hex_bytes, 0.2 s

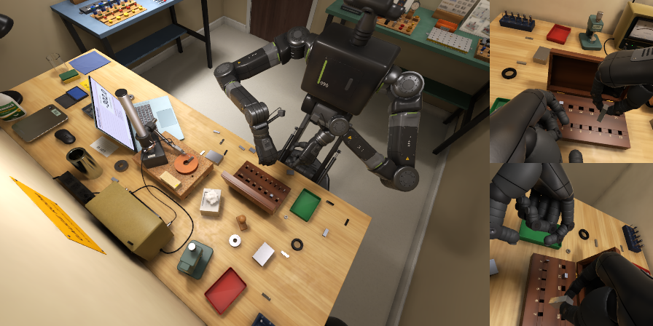R 127 789 515, -2 100 8, 48 8 -87, 0, tips 15 38 124, 16 57 125, 7 45 62, -10 42 56, -22 41 51. L 215 771 534, -59 73 34, 25 -23 94, 22, tips 16 -21 107, 17 -73 107, 6 -43 74, -10 -40 66, -22 -39 59. Base. Camera 1712, 4 84 54, 100 -4 0

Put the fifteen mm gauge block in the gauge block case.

77B82F87F83681A9DAFFB80080080080080080080080080080080080080080080078A7FF7DD843648868C6B800800800800800800800800800800800800800800800800800800
